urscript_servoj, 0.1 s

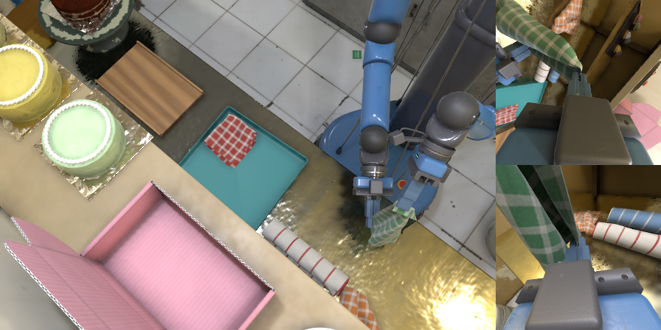R joints -36 -2 88 17 -13 -18, 520 123 958, 74 62 -27, 64 -77 0, 4. L joints -26 3 139 -30 -98 124, 501 138 1165, 74 20 -64, 56 33 76, 3. Torso joints 776. Base. Camera 863 78 2078, -20 -26 -94, -69 73 -5
servoj([-0.6290, -0.0283, 1.5363, 0.3005, -0.2256, -0.3148]) # right
rq_move(243) # right
servoj([-0.4480, 0.0606, 2.4208, -0.5322, -1.7190, 2.1565]) # left
rq_move(248) # left
set_torso([0.776])
set_base([0.000, 0.000, 0.0000])

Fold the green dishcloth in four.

rq_move(255) # right
rq_move(245) # left
